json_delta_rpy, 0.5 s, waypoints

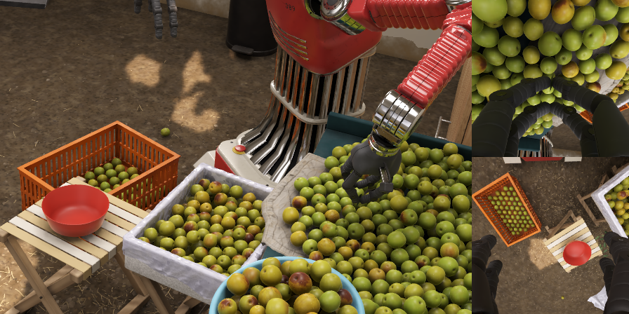R 543 40 751, 0 0 -100, 0 100 0, 126, tips 18 -74 147, 18 74 147, -18 74 147, -18 -74 147. L 326 645 618, -6 -31 -95, 94 -33 5, 0, tips 18 8 146, 18 -7 146, -18 -6 146, -18 6 146. Camera 1169 1619 1502, -41 -73 -55, -90 43 10

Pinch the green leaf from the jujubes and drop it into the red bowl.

{"right": {"position": {"x": -0.1, "y": 0.2, "z": 0.1}, "rotation": {"roll": 0.0, "pitch": -0.1, "yaw": 0.0}}, "left": {"position": {"x": -0.3, "y": 1.1, "z": 23.4}, "rotation": {"roll": -0.1, "pitch": 0.0, "yaw": 0.0}, "thumb": {"thumb_x": 0.0, "thumb_y": -5.1, "thumb_z": -2.0}, "index": {"index_x": 0.0, "index_y": 5.7, "index_z": -2.0}, "middle": {"middle_x": 0.0, "middle_y": 4.7, "middle_z": -1.8}, "ring": {"ring_x": 0.0, "ring_y": -4.8, "ring_z": -2.0}}}
